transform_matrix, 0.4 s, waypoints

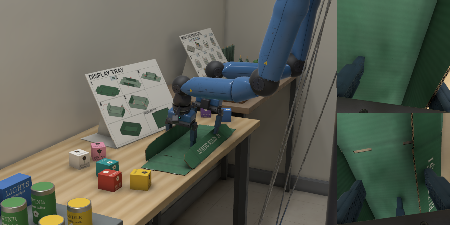R 416 -11 56, 15 10 -98, -98 13 -14, 94. L 484 68 21, 7 -18 -98, 99 -13 9, 90. Base. Camera -61 1821 653, 31 -91 -27, -95 -32 0
right matrix: -0.116 -0.981 0.155 0.416 -0.986 0.132 0.100 -0.011 -0.118 -0.141 -0.983 0.056; gripper: 0.094
left matrix: 0.144 0.987 0.070 0.484 0.976 -0.130 -0.176 0.068 -0.165 0.094 -0.982 0.021; gripper: 0.090
base: 0.000 0.000 0.000

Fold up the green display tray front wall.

right matrix: -0.115 -0.980 0.163 0.393 -0.986 0.132 0.098 -0.020 -0.118 -0.149 -0.982 0.084
left matrix: 0.151 0.984 0.099 0.483 0.973 -0.130 -0.188 0.068 -0.172 0.125 -0.977 0.006
base: 0.001 0.000 0.000
